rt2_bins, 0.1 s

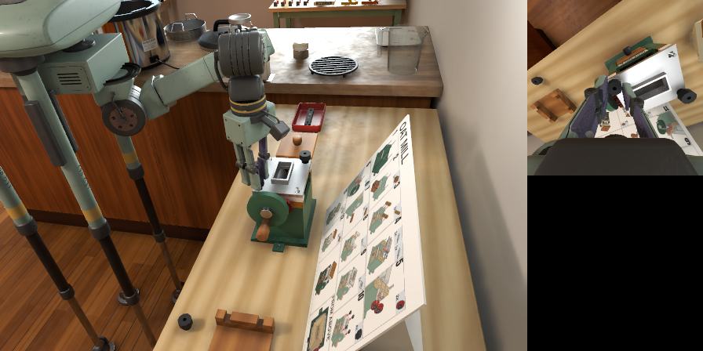R 619 -281 171, 0 0 -100, 59 81 0, 24. Base. Camera 750 -909 645, -15 79 -60, 99 12 -9

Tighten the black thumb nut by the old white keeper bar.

0 128 128 128 129 128 90 173 128 128 128
